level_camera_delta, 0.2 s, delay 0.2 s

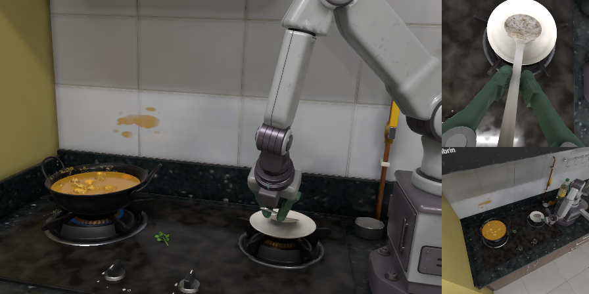R 118 322 749, 14 81 58, 93 10 -35, 11. Camera 1373, 1 25 97, 100 -4 0

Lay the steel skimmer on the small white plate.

R497550494500500501489
